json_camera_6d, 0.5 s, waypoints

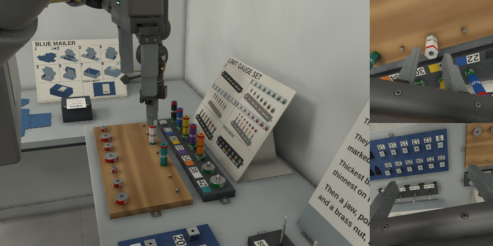R -74 -73 530, -3 91 41, -40 -39 83, 110. L -104 -13 1110, -3 91 41, 21 -40 89, 35. Base. Camera 540, 3 -91 -41
{"right": {"position": [-0.074, -0.073, 0.530], "rotation": [-0.918, 0.137, -0.373, -0.396, -0.390, 0.831], "gripper": 0.110}, "left": {"position": [-0.104, -0.013, 1.110], "rotation": [-0.978, -0.115, 0.175, 0.207, -0.399, 0.893], "gripper": 0.035}, "base": [0.000, 0.000, 0.000]}

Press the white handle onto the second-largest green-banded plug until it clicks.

{"right": {"position": [-0.074, -0.073, 0.529], "rotation": [-0.918, 0.138, -0.373, -0.396, -0.390, 0.831], "gripper": 0.110}, "left": {"position": [-0.105, 0.004, 1.117], "rotation": [-0.977, -0.117, 0.178, 0.210, -0.399, 0.893], "gripper": 0.035}, "base": [0.000, 0.000, 0.000]}
